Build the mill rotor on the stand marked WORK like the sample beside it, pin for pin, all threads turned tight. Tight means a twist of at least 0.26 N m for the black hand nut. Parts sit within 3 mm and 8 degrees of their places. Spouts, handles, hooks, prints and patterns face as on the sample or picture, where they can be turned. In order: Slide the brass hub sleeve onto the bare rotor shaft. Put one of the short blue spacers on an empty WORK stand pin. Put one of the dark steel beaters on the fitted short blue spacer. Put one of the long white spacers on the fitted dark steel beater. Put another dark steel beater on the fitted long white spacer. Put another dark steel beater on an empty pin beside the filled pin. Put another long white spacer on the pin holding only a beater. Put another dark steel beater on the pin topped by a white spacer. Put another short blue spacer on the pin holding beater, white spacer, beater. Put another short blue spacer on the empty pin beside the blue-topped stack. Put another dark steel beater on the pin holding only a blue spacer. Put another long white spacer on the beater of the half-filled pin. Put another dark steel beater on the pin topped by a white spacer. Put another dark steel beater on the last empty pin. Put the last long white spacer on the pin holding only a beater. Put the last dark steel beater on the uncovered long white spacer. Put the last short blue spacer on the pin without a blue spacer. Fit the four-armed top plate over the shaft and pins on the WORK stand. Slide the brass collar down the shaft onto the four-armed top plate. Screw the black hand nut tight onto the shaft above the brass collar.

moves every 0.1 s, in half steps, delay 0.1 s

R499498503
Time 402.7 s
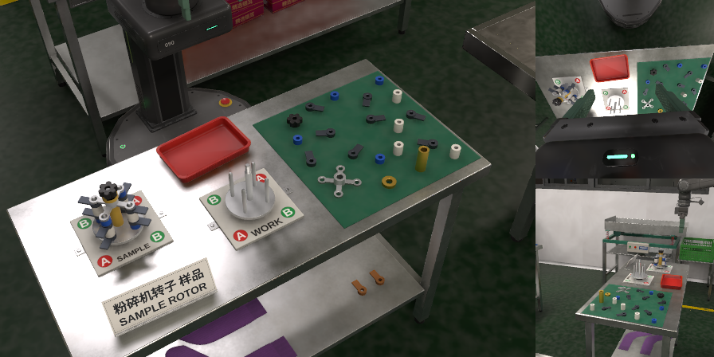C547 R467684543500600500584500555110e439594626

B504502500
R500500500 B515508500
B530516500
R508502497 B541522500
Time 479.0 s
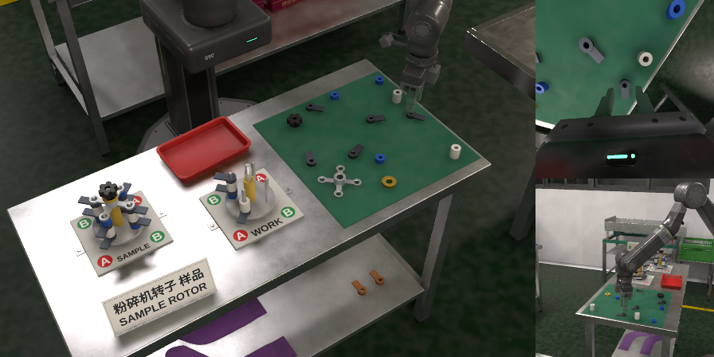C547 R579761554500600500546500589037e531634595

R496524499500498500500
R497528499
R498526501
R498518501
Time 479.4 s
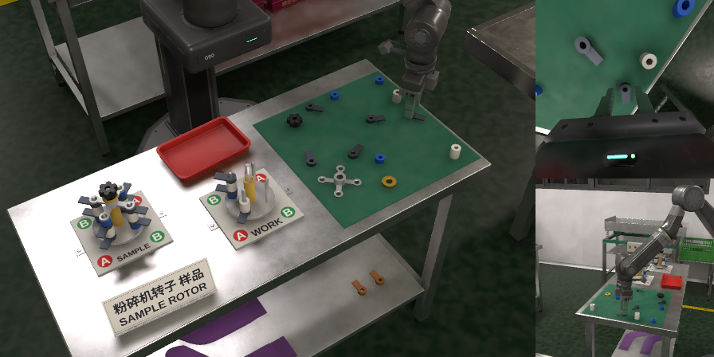C547 R579767554500600500545500589037e533638594

R498512501
R498506501
hold
hold
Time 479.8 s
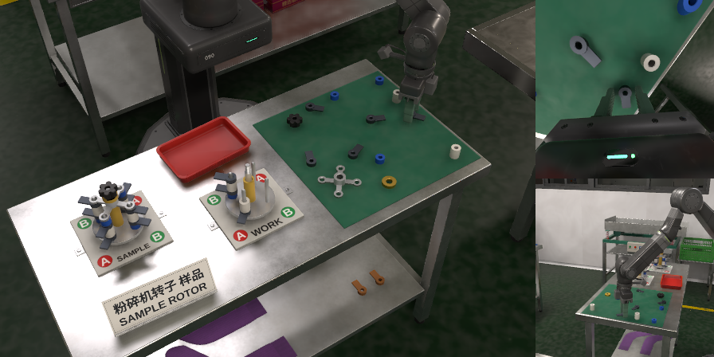C547 R579769554500600500545500589037e534639594

R498498501500500500480
hold
hold
hold
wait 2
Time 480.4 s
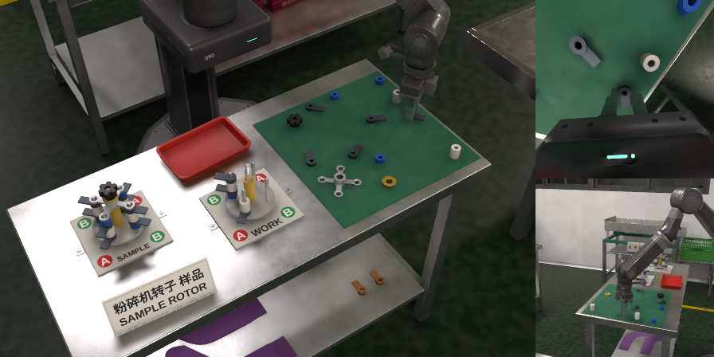C547 R579769554500600500545500589023e534639594

R497494499500500500493
R494480496500500500504
R486462490500502500500
R460446471500510500500
R436436450500518500500
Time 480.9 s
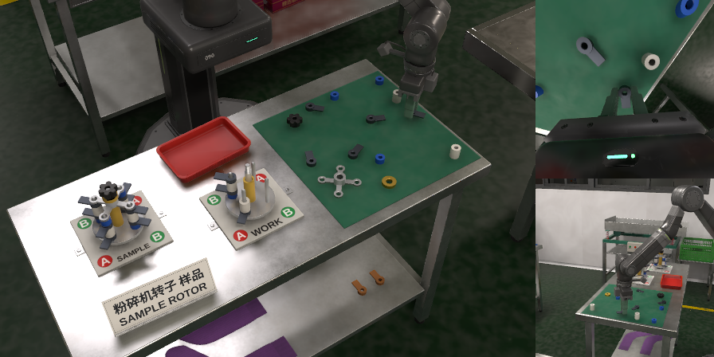C547 R576763552500600500546500589023e530634593

R420436435500524500500
R414440430500528500500
R410446430500532500500
R409450428498536501500
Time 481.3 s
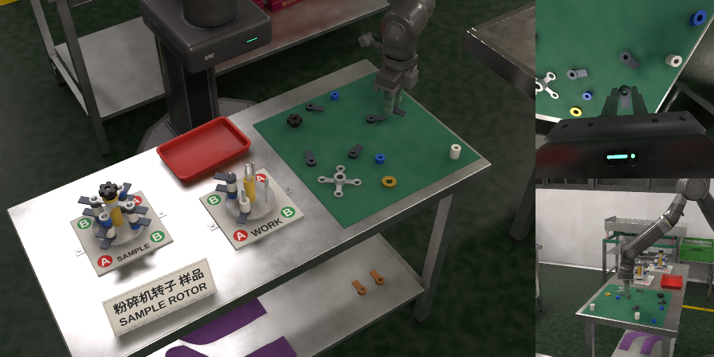C547 R559750538500600501563499578023e515624586

R409454428499538503500
R409454428501538502500
R409456426500540500500
R409460426498542501500
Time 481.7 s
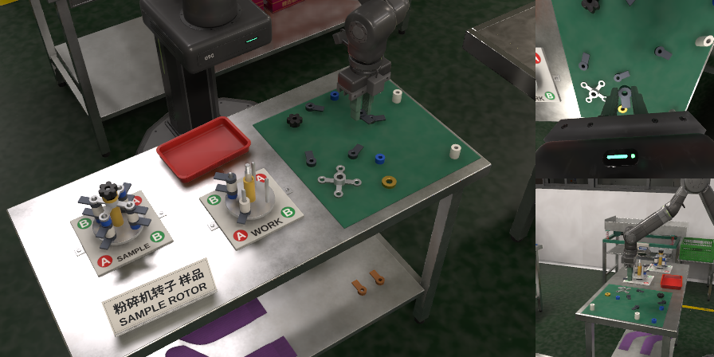C547 R539740521500600501583500556023e502619580

R409462426498542501500
R406466425500542500500
R405470423500542500500
R405472423500540500500
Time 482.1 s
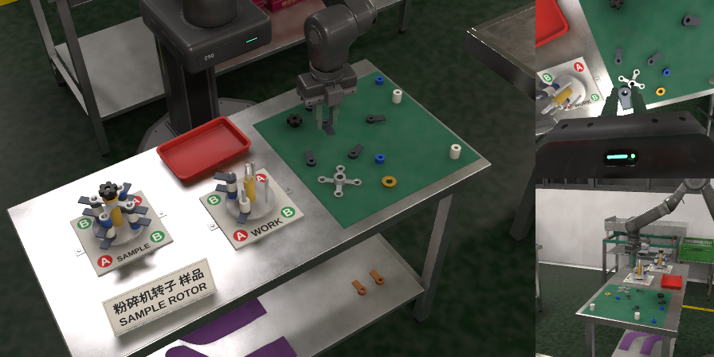C547 R518732504501600500597499526023e491618572

R406476425499538503500
R404482425499536503500
R405492423500534500500
R408506424500530500500
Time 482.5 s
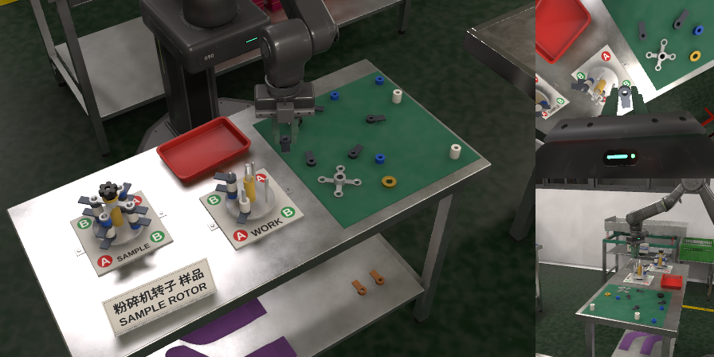C547 R494728484500600501600500494023e481622563

R421534436498526501500
R439554453498522501500
R468556475498512501500
R492544494498504501500
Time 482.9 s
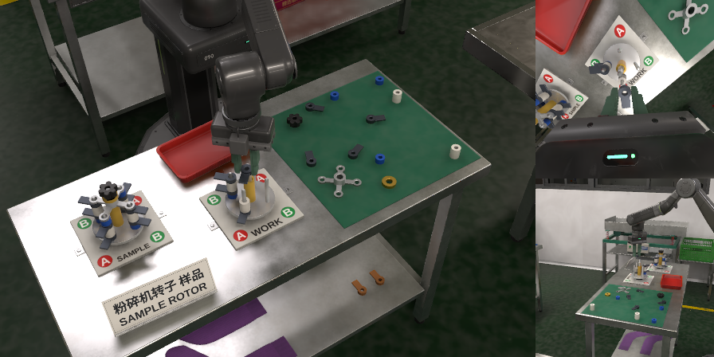C547 R481738473500600500598500478023e476631552

R499522503
R501504502
hold
hold
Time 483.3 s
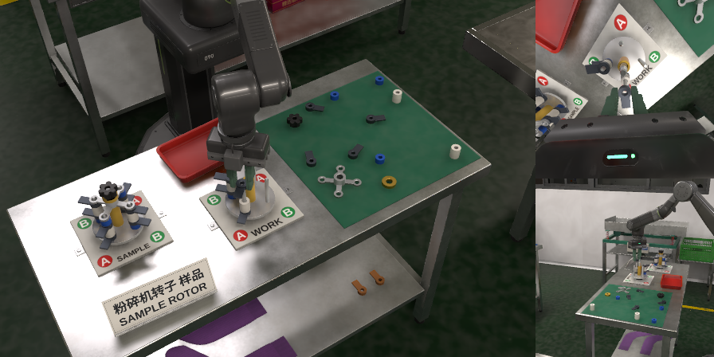C547 R480741473500600500597500477023e476632551

R501498504
hold
R501506502
R501514502
R501516502
R501518502
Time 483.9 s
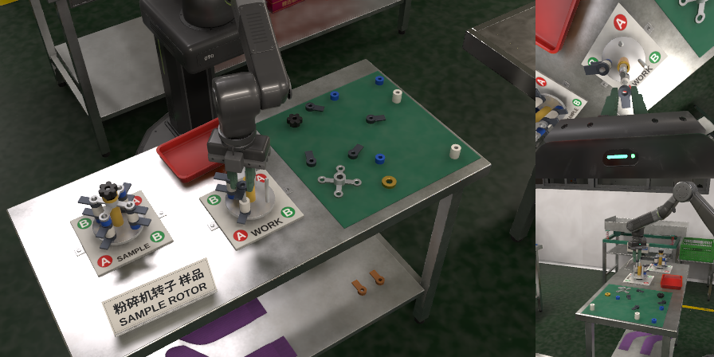C547 R481743473500600500597500478023e476634550

R501530502
R499540503
R499532503
R499516503
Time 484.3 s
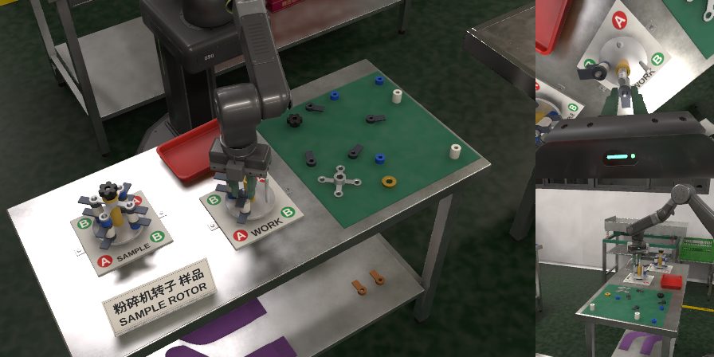C547 R481751473500600500597500478023e477637548

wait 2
R500498500
hold
R500498500500500500513
hold
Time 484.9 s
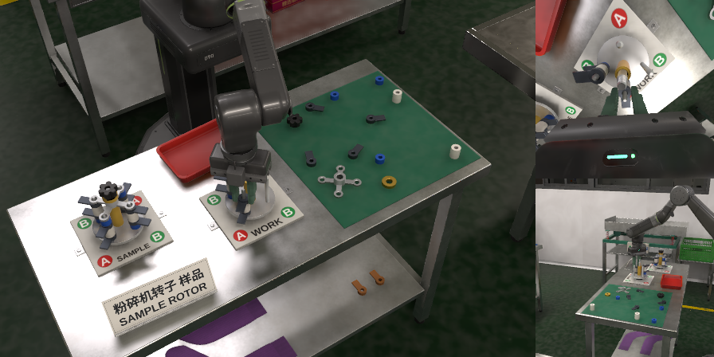C547 R481752473500600500597500478023e477638547

hold
hold
R499496504
R499480504
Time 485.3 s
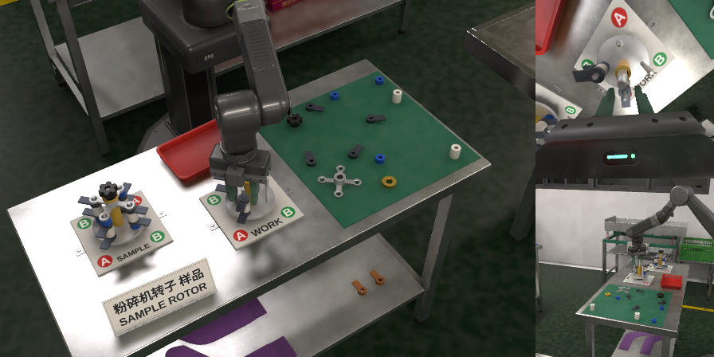C547 R481752473500600500597500478036e477638547

R501460502
R506428504
R514404510
R540406524
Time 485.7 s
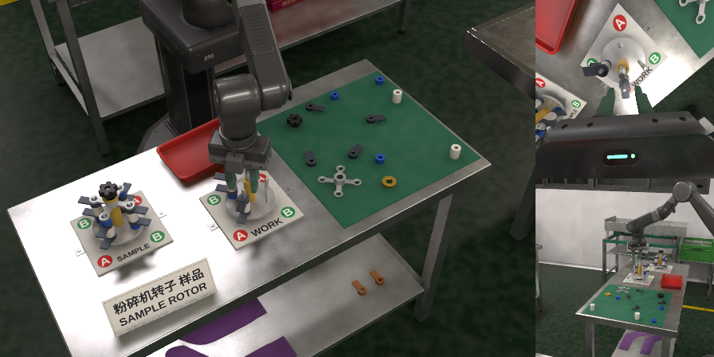C547 R483735475500600500597500477036e476630553

R569428540
R590464553
R599494561
R601516560
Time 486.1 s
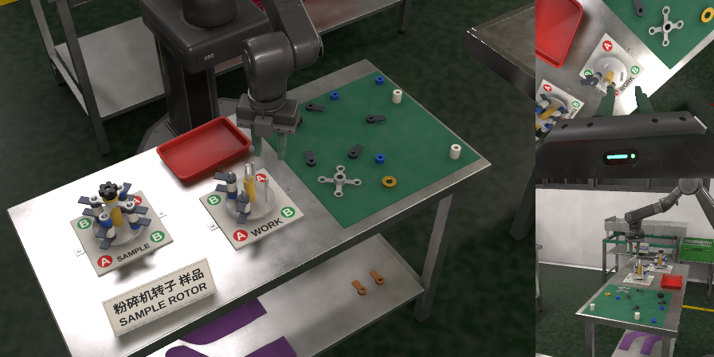C547 R500728485500600500597500478036e484623563

R601528558
R599538559
R596542558
R593548555
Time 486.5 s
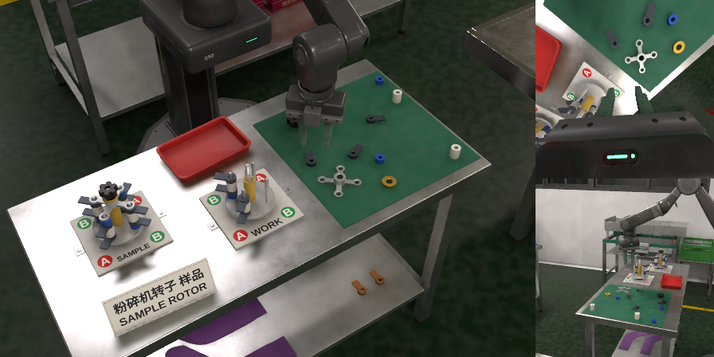C547 R523736497500600500597500478036e496624568

R593552555
R590556553
R588558552
R583560550
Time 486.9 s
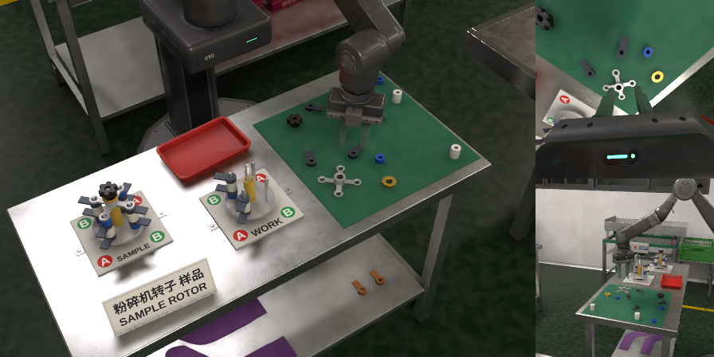C547 R543749509500600500597500478036e509631571

R575560544
R551548531
R528532520
R511514509
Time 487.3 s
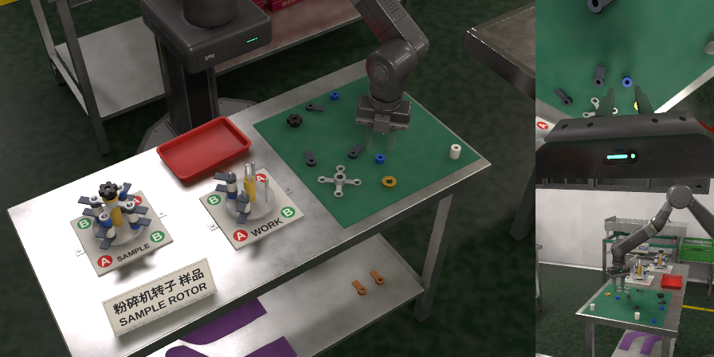C547 R555760516500600500597500478036e519638572

hold
R498500501500502500500
hold
R498498501
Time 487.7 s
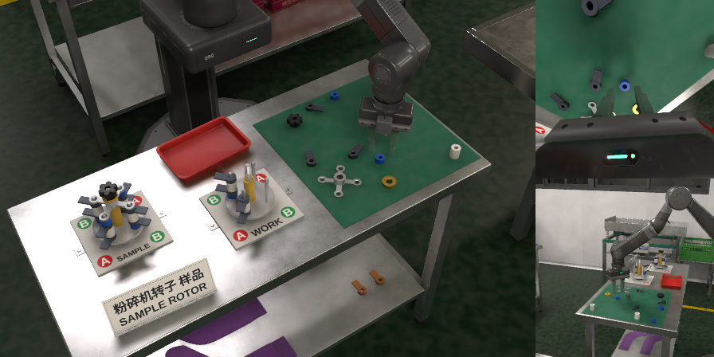C547 R556761516500600500597500477036e519638572

R498500501
R498510501
R498522501
R498526501
R498526501
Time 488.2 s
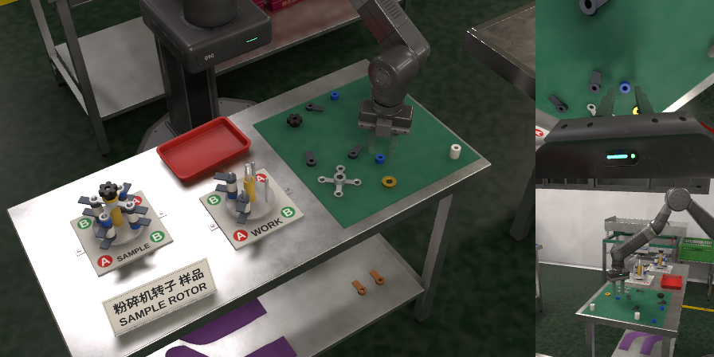C547 R556765516500600500597500477036e520641571

R498520501
R498514501
hold
hold
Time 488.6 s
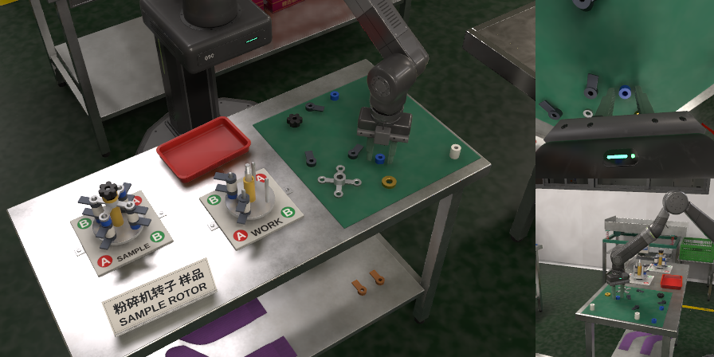C547 R556769516500600500597500477036e521643570

hold
R500498500500498500479
hold
hold
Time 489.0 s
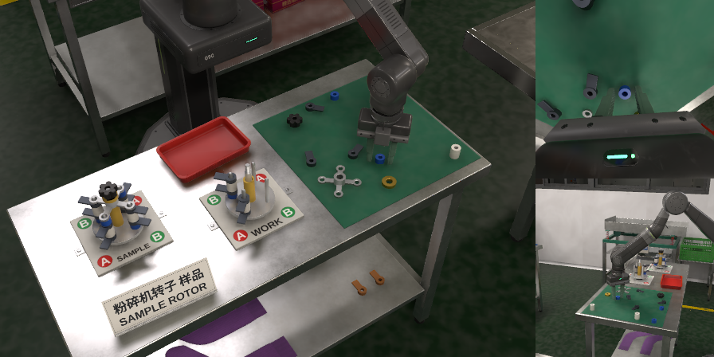C547 R556769516500600500597500478036e521643570

hold
hold
hold
R496490501
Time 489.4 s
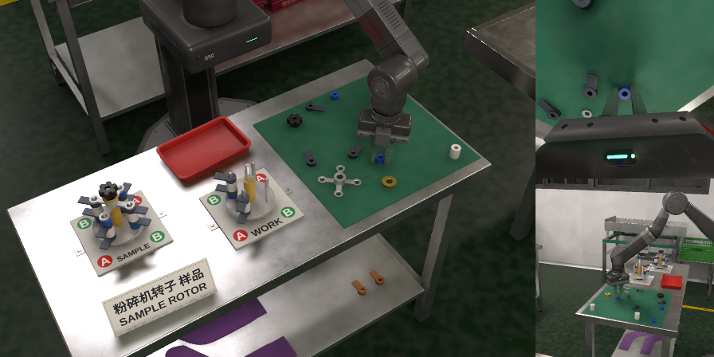C547 R556769516500600500597500478021e521643570

R496476499500500500493
R480456490
R455440475
R433434464
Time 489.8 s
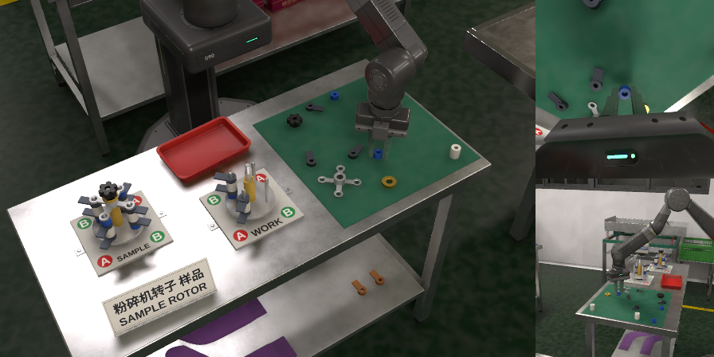C547 R551760514500600500597500478021e516637571

R419436456
R413442452
R412446452
R411450450
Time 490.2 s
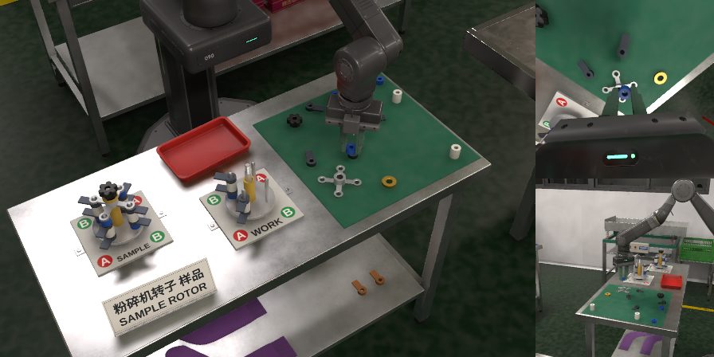C547 R533747503500600500597500478021e503629568

R408452449
R408456449
R408460449
R408462447
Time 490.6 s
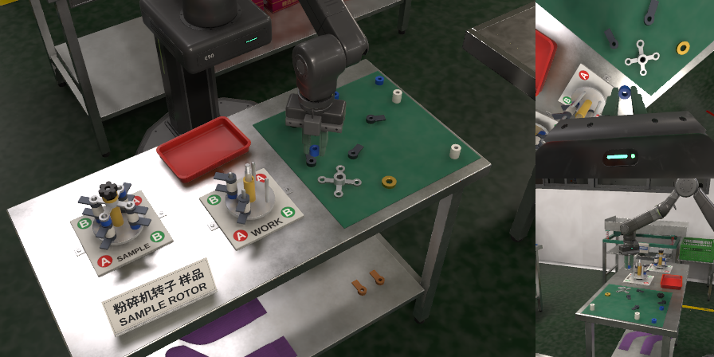C547 R512737492500600500597500478021e491625564

R405468446
R403474447
R403484447
R414502454
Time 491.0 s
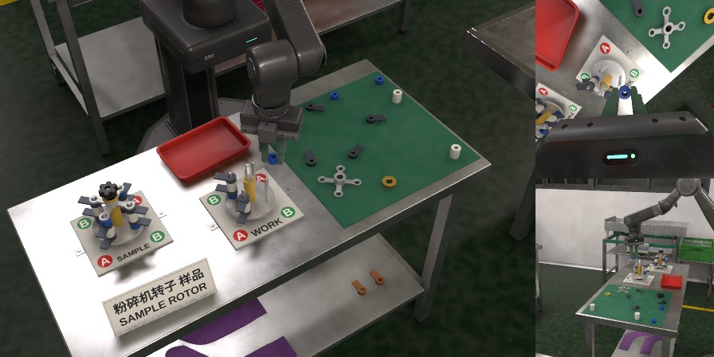C547 R491732479500600501597500478021e480626558

R433526464
R459540478
R484540491
R498526501
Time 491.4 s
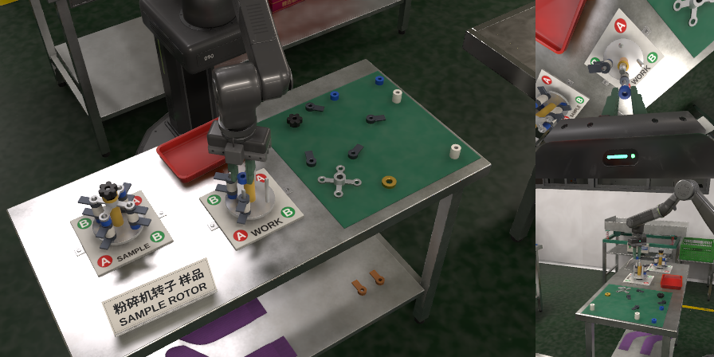C547 R481739473500600501597500478021e476632552

R501510504
hold
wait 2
R501498502499500498500
R501502502
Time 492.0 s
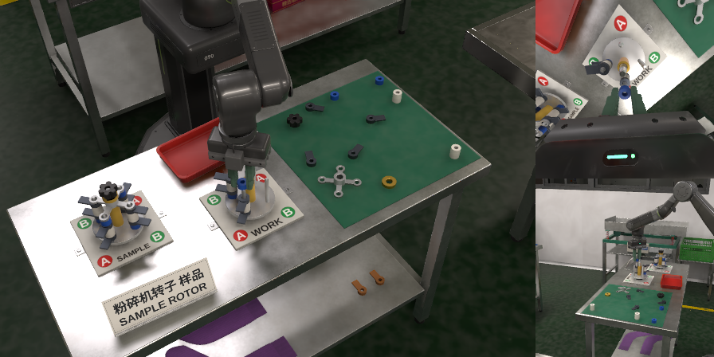C547 R481741473500600500597500478021e476632551

R498510501
R498516501
R501518502
R501520504
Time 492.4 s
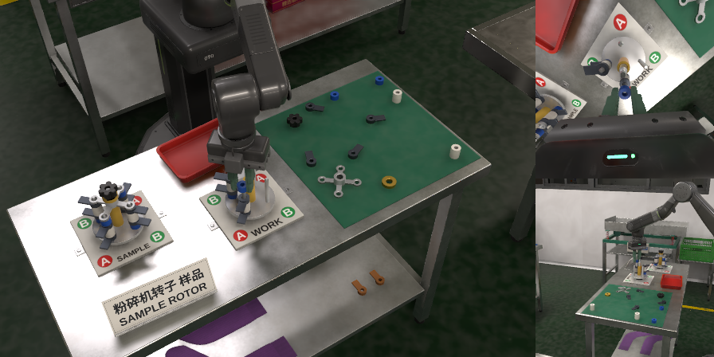C547 R480744473500600500597500478021e476634550

R501524502
R500522500
R499514503
R498506501
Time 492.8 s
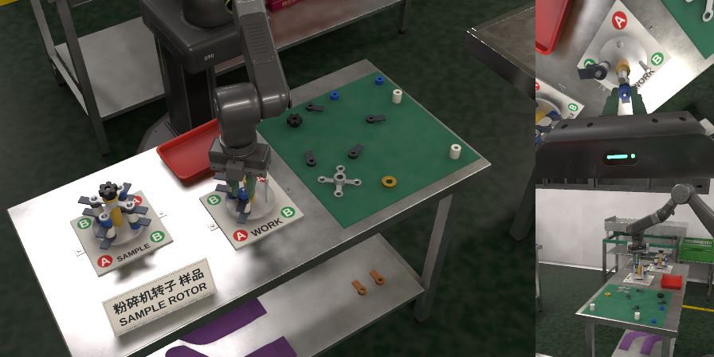C547 R481749473500600500597500478021e477636548

hold
hold
R501498502
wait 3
R499498503500500500515
hold
hold
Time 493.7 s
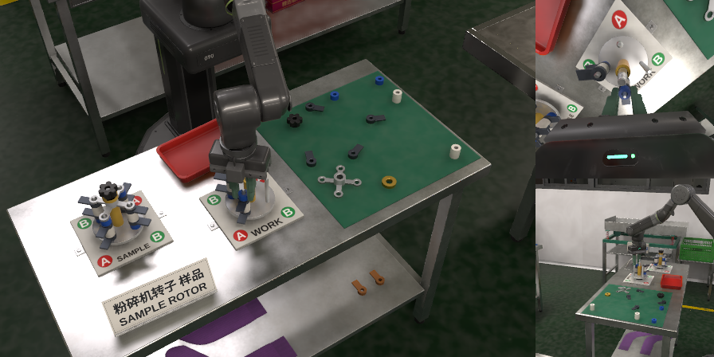C547 R481749473500600500597500478021e477636548

hold
R501498502
hold
R501492502
R501476502
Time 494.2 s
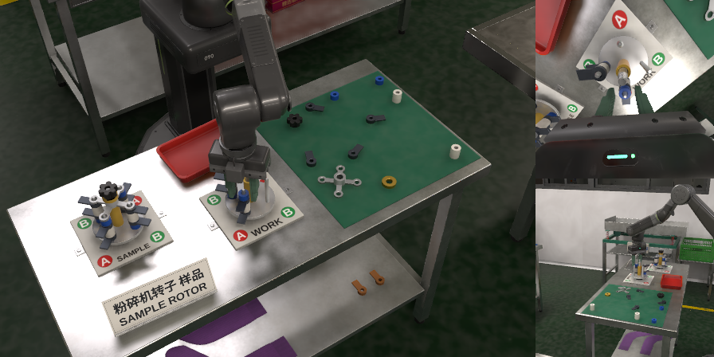C547 R481749473500600500597500478036e477636548

R501456502
R499432503
R507422514
R521438543500494500500
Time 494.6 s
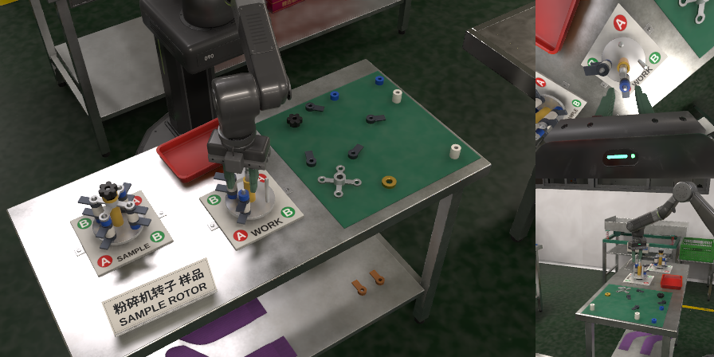C547 R481738474500600500597500478036e476629554

R538464572500490500500
R549488593500486500500
R554504602500482500500
R555512604500480500500
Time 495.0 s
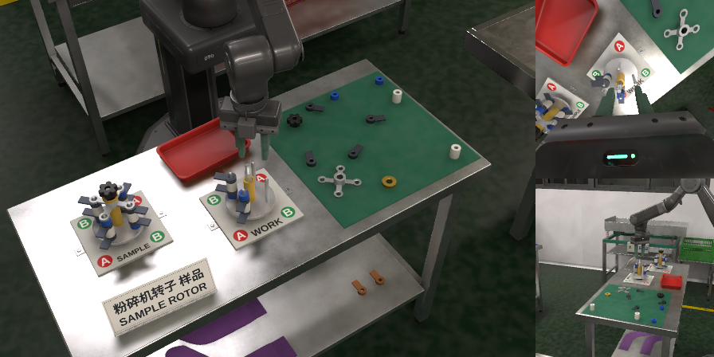C547 R490732490500600500599500486036e480618567

R553518604500478500500
R553522604500476500500
R554524602500474500500
R554528600502474499500
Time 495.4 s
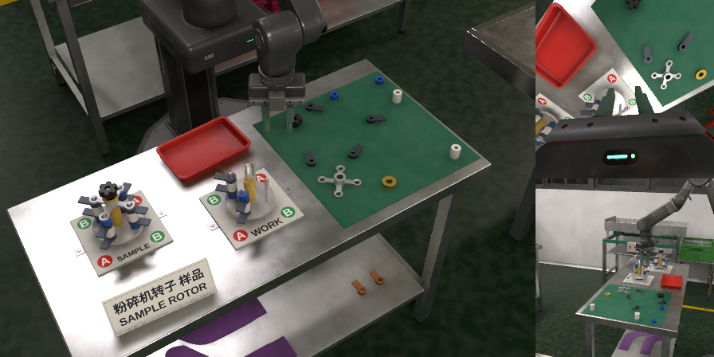C547 R503737516500600499600500507036e486612578

R552530601502474499500
R552530601500472500500
R552530601500472500500
R552534601502474499500
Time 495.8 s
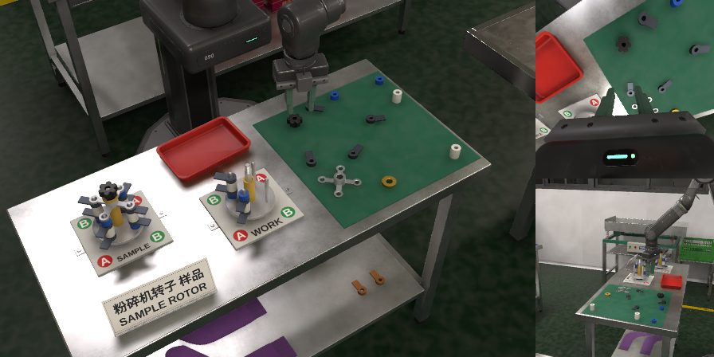C547 R514743535500600499597500525036e494610587

R551536599502476499500
R549538597500476500500
R548540596499478498500
R547542592501480497500
